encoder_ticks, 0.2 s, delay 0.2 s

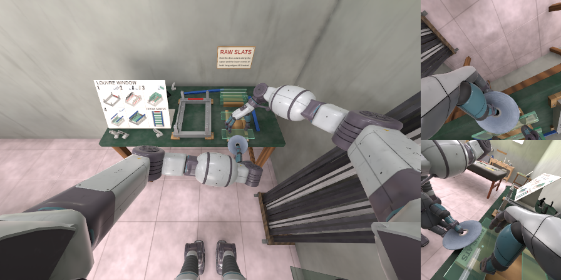R joints 74 36 -83 64 117 -72 -77, 683 -173 50, -20 1 -98, -13 99 3, 85, tips 21 6 153, 34 111 154, 9 113 154. L joints 57 8 -101 92 -3 -83 -73, 565 -169 -12, 100 3 -8, 7 9 99, 1, tips 19 -39 154, 31 -62 153, 9 -60 152. Torso joints 556. Base. Head 0 54. Camera 110 -1 727, 59 0 -81, 0 -100 0
2887,2454,1102,2777,3376,1226,1169,85,21,6,153,34,111,154,9,113,154,2694,2136,896,3096,2012,1102,1217,1,19,-39,154,31,-62,153,9,-60,152,556,0,0,2048,2049,2668

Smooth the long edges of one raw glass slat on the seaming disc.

2876,2444,1103,2747,3384,1222,1153,84,25,7,154,34,111,154,7,113,156,2710,2261,877,3199,1997,1134,1222,0,26,-78,139,30,-49,148,7,-52,146,553,0,0,2048,2049,2668
